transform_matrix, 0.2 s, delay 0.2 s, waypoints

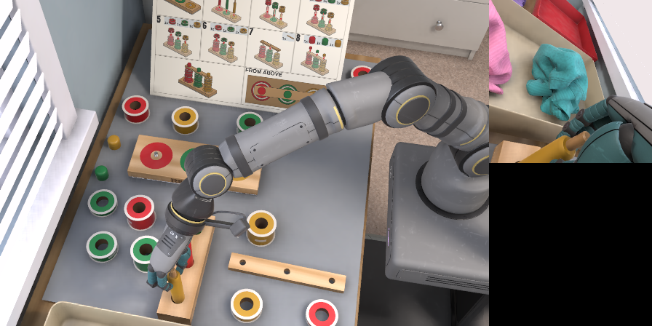R 555 321 895, 0 0 -100, 56 83 0, 14, tips 13 25 104, 20 53 106, 5 50 104. Base. Camera 385 718 1848, 8 -56 -83, -99 -16 2
matrix: -0.828 0.560 -0.003 0.555 0.560 0.828 -0.003 0.321 0.001 -0.004 -1.000 0.895; gripper: 0.014; thumb: 0.013 0.025 0.104; index: 0.020 0.053 0.106; middle: 0.005 0.050 0.104
base: 0.000 0.000 0.000

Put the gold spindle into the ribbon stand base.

matrix: -0.897 0.443 -0.003 0.533 0.443 0.897 -0.005 0.302 0.000 -0.006 -1.000 0.938; gripper: 0.001; thumb: 0.014 0.033 0.102; index: 0.019 0.047 0.104; middle: 0.005 0.048 0.103
base: 0.000 0.000 -0.001
